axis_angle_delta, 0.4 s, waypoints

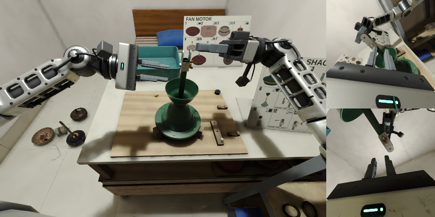R 500 -39 346, -11 99 6, -92 -12 38, 24. L 428 54 301, 16 -97 -17, -66 2 -75, 21. Base. Head 8 49. Camera 117 11 514, 65 10 -75, 15 -99 0

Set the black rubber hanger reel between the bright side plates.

right position: 2.6 6.2 0.8; rotation: -0.60 0.70 0.38 9.5
left position: -3.8 -0.2 -2.7; rotation: 0.99 0.15 -0.03 21.3
base: 0.0 0.0 0.0
head: -0.1 0.0
